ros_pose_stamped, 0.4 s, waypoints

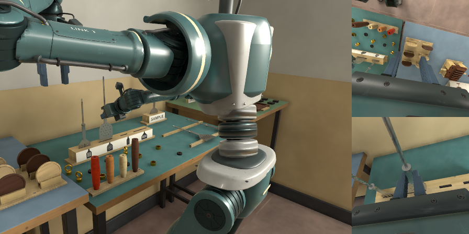R 543 -1 166, 86 -7 -50, -8 -100 1, 13. L 322 329 381, 0 0 -100, 8 100 0, 42. Base. Camera -313 681 502, 56 -78 -30, -80 -59 4
right_pose: {position: {x: 0.5430, y: -0.0014, z: 0.1663}, orientation: {x: 0.866, y: -0.033, z: 0.499, w: 0.022}}
right_gripper: {position: 0.0135}
left_pose: {position: {x: 0.3218, y: 0.3294, z: 0.3807}, orientation: {x: 0.041, y: 0.999, z: 0.001, w: 0.002}}
left_gripper: {position: 0.0421}
base: {forward: 0.0000, left: 0.0000, turn_left: 0.000}

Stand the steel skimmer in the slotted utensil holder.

right_pose: {position: {x: 0.5447, y: -0.0010, z: 0.1619}, orientation: {x: 0.866, y: -0.038, z: 0.499, w: 0.020}}
right_gripper: {position: 0.0003}
left_pose: {position: {x: 0.3222, y: 0.3293, z: 0.3808}, orientation: {x: 0.036, y: 0.999, z: 0.003, w: 0.003}}
base: {forward: 0.0004, left: 0.0005, turn_left: 0.001}
